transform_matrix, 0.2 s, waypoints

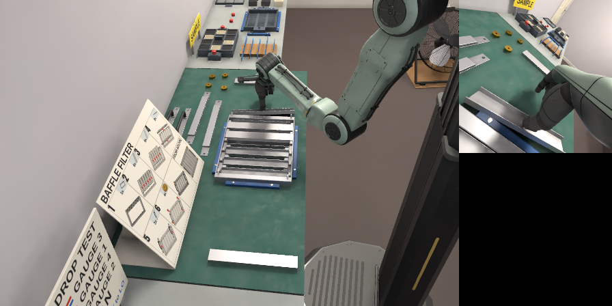R 485 -390 30, 0 0 -100, 24 -97 0, 48, tips 20 10 149, 20 102 150, 8 52 90, -13 48 80. Base. Camera 194 909 976, 24 -70 -67, -96 -27 -6
matrix: 0.970 0.244 0.000 0.485 0.244 -0.970 0.002 -0.390 0.001 -0.002 -1.000 0.030; gripper: 0.048; thumb: 0.020 0.010 0.149; index: 0.020 0.102 0.150; middle: 0.008 0.052 0.090; ring: -0.013 0.048 0.080
base: 0.000 0.000 0.000

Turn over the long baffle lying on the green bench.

matrix: 0.970 0.243 0.001 0.486 0.243 -0.970 0.001 -0.392 0.001 0.000 -1.000 0.027; middle: 0.008 0.053 0.090
